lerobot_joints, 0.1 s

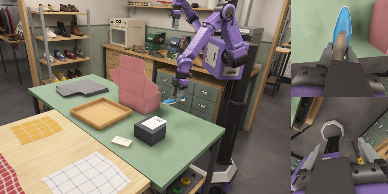R joints 156 47 68 100 15 -144 110, 369 -210 472, 0 0 -100, 0 -100 0, 94. L joints 155 3 -15 121 10 -29 17, 448 356 131, 14 7 -99, 46 -89 0, 38. Torso joints 781. Base. Camera 730 1412 607, -9 -91 -41, -100 8 5
{"right_j1.pos": 156.0, "right_j2.pos": 47.3, "right_j3.pos": 68.0, "right_j4.pos": 99.6, "right_j5.pos": 15.0, "right_j6.pos": -144.4, "right_j7.pos": 110.0, "right_grip.pos": 100, "left_j1.pos": 155.3, "left_j2.pos": 3.5, "left_j3.pos": -15.0, "left_j4.pos": 121.0, "left_j5.pos": 10.3, "left_j6.pos": -29.4, "left_j7.pos": 17.4, "left_grip.pos": 40, "t1.pos": 781.0, "forward.pos": 0.0, "left.pos": 0.0, "turn_left.pos": 0.0}

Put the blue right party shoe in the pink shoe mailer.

{"right_j1.pos": 155.9, "right_j2.pos": 47.2, "right_j3.pos": 68.1, "right_j4.pos": 99.5, "right_j5.pos": 14.9, "right_j6.pos": -144.3, "right_j7.pos": 110.0, "right_grip.pos": 100, "left_j1.pos": 162.0, "left_j2.pos": 3.9, "left_j3.pos": -10.2, "left_j4.pos": 122.1, "left_j5.pos": 8.9, "left_j6.pos": -36.7, "left_j7.pos": 13.7, "left_grip.pos": 29, "t1.pos": 781.1, "forward.pos": 0.0, "left.pos": 0.0, "turn_left.pos": 0.0}
